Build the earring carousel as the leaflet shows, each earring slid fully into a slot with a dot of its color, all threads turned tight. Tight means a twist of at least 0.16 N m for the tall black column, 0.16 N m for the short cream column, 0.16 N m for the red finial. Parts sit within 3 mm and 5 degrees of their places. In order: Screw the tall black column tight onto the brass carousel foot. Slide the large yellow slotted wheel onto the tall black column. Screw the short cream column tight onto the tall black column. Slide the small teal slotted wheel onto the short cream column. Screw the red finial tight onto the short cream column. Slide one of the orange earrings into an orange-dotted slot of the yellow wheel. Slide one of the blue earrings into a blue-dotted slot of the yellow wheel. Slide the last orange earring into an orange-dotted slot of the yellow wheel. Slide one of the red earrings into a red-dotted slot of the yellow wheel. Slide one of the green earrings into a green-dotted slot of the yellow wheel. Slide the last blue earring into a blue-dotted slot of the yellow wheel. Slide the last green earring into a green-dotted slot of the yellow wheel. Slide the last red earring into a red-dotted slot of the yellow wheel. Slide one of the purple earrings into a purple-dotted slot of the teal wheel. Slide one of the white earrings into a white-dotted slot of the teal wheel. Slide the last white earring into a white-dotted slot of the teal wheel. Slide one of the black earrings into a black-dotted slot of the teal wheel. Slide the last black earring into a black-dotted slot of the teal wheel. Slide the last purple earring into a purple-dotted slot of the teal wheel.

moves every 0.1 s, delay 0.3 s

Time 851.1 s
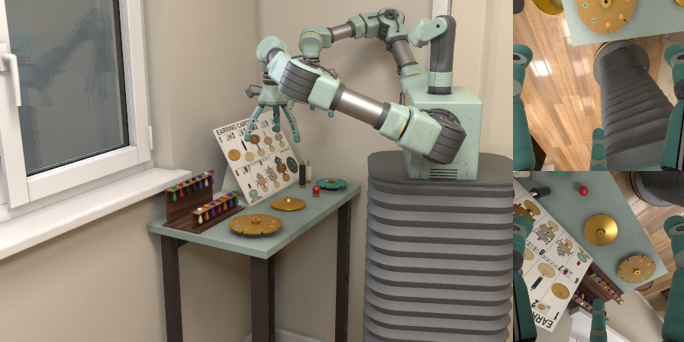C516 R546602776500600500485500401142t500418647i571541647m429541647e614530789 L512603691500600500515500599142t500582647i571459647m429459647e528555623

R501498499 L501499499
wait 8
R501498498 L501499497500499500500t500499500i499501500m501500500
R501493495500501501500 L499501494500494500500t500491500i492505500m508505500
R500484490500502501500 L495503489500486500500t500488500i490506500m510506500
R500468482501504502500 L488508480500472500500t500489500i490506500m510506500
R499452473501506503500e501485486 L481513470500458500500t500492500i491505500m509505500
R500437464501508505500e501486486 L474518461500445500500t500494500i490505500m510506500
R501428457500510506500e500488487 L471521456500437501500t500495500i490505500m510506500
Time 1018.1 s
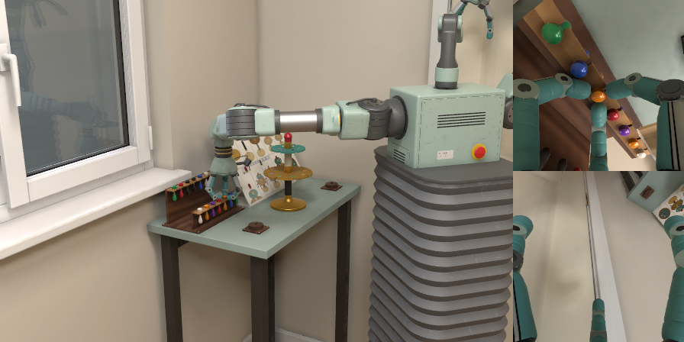C516 R662531745490591541416470545142t500418647i571541647m429541647e730511718 L471669739500600500586500449017t500517632i514491632m485492632e491591674

Lt500500499i499501499m501501499
Lt500498498i496503497m504502497
Lt500496496i493505494m508504494
Lt500494496i492505494m508504494
Lt500495497
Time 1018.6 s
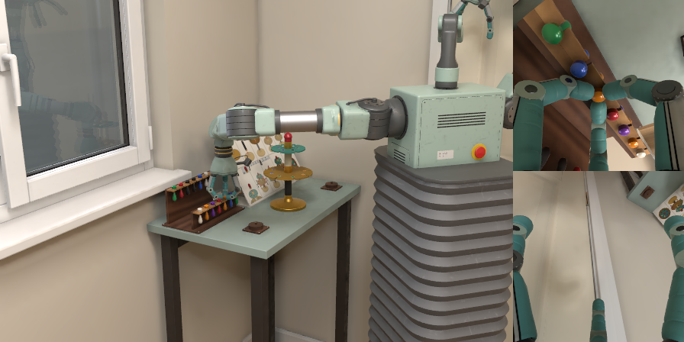C516 R662531745490591541416470545142t500418647i571541647m429541647e730511718 L471668739500600500586500449012t500514633i512493633m488493633e491591674

hold
hold
hold
hold
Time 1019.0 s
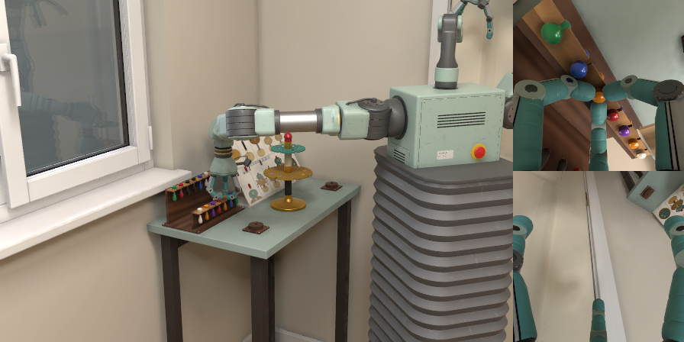C516 R662531745490591541416470545142t500418647i571541647m429541647e730511718 L471669739500600500586500449010t500514631i511494631m489494631e491591674

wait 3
L502496499
L502492499
L505491497
L510492494
L520494490
L530494486500501500500
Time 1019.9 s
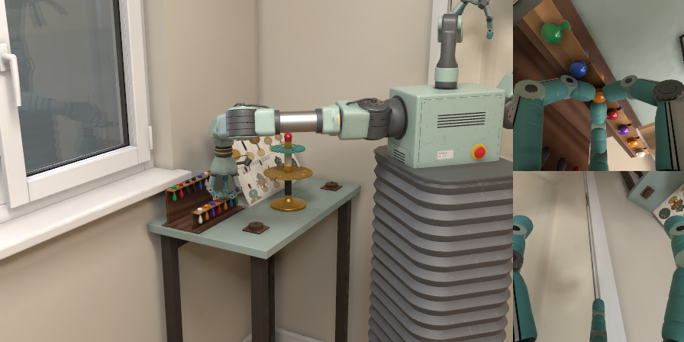C516 R662531745490591541416470545142t500418647i571541647m429541647e730511718 L472667739500600500586500449010t500514631i511494631m489494631e491590673

L543491484500503501500
L557485484500506501500
L569478486500508502500
L576473489501510503500
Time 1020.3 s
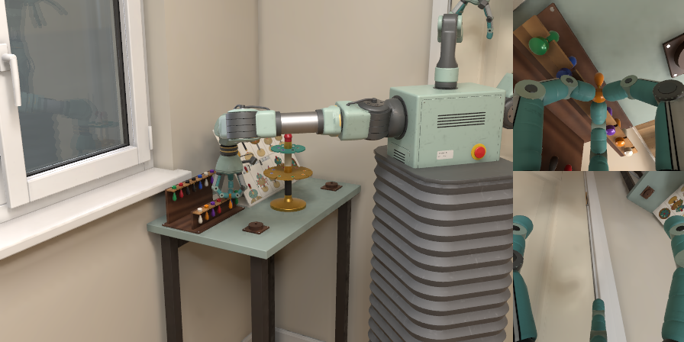C516 R662531745490591541416470545142t500418647i571541647m429541647e730511718 L479666735500600500585500448010t500514631i511494631m489494631e491591667

L580471492501511503500
L581471494501512503500
L582474500500510503500i492503495m506504496
Re500500501 L580478510499507503500e493478557
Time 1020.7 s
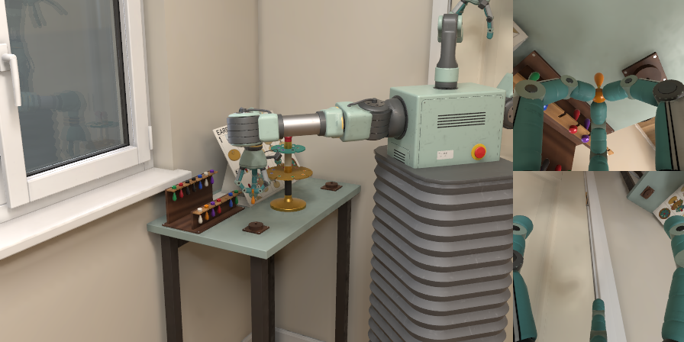C516 R662531745490591541416470545142t500418647i571541647m429541647e730511718 L501659731496600501580504440010t500514631i511494631m489494631e492592662

L578484522499502503500e496470582
L574490534500496503500
L566496540503492504500
L554501543507488504500
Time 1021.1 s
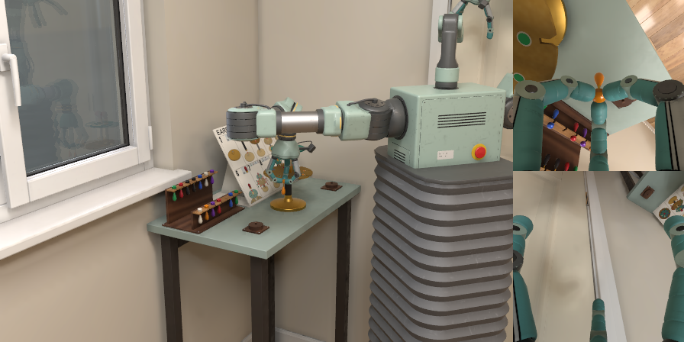C516 R662531744490591541416470545142t500418647i571541647m429541647e730511718 L527652734493600502574507433010t500514631i511493631m489494631e490587676

L537503538509489504500
L518503529509491503500
L504502518506495502500
L498501509
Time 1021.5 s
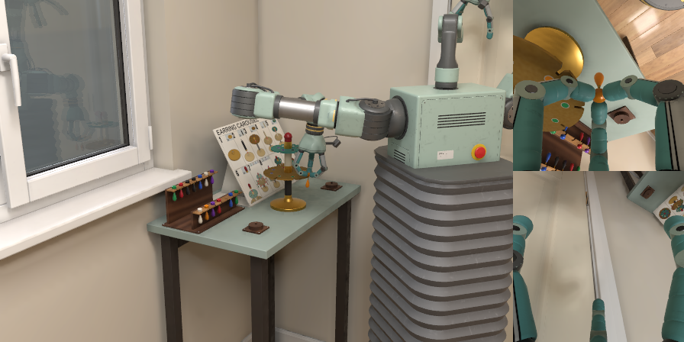C516 R663531745490591540416470545142t500418647i571541647m429541647e730511718 L545651747487599505580514441010t500514631i511493631m489494631e494580706

hold
hold
hold
hold
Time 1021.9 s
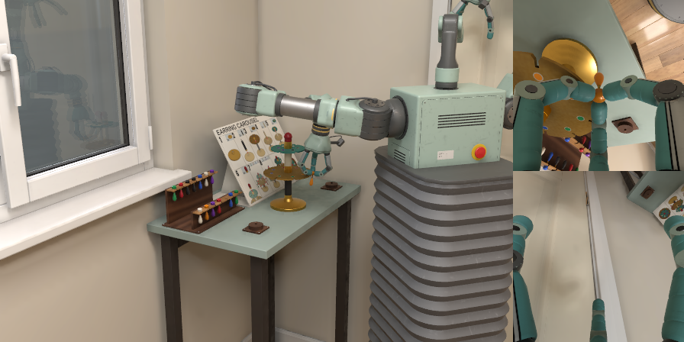C516 R662531744490591541416470545142t500418647i571541647m429541647e730511718 L545652752485598510582518446010t500514631i511493631m489494631e496581710

L498499503
L495499506
L491500508
L489500508i493504495m507503495
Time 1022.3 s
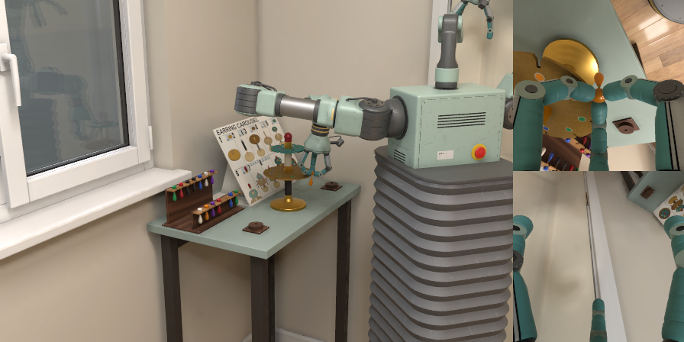C516 R662531745490591541416470545142t500418647i571541647m429541647e730511718 L545652752485598510582518446010t500514631i511493631m489494631e496581710

L490501507
L492501506
hold
hold
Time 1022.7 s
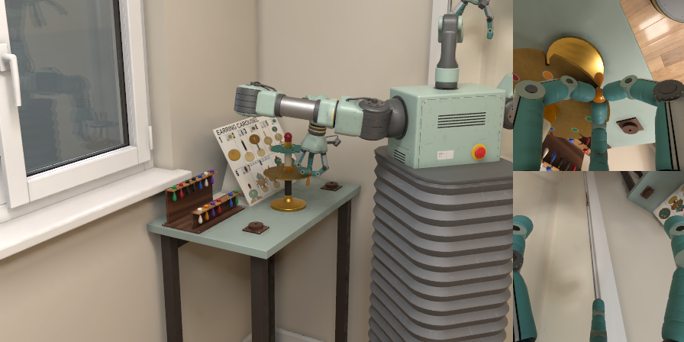C516 R662531745490591541416470545142t500418647i571541647m429541647e730511718 L542653755485598510582518446010t500514631i511493631m489494631e495581709

hold
hold
Lt500498499i497502498m504502498
Lt500500499i499500500m501500500
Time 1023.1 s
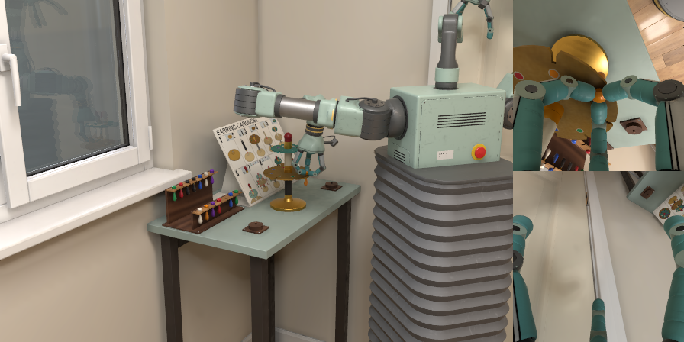C516 R663531745490591541416470545142t500418647i571541647m429541647e730511718 L541653756485598510582518445010t500514631i511494631m489494631e495581709

Lt500502500i501499500m499499500
L500498499t500503500i502499500m498499500
Lt500504500i503498499m497498499
Lt500507500i506496500m494496500
Lt500505501
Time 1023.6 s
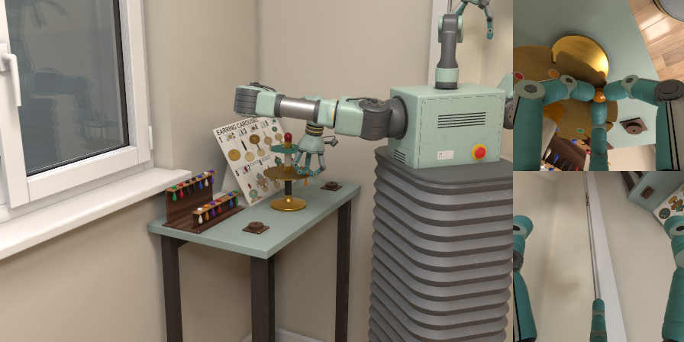C516 R662531745490591541416470545142t500418647i571541647m429541647e730511718 L541653756485598510582518446013t500515631i512493632m488493632e495581709

Li505497501m495497501
Lt500501501
hold
L502496499
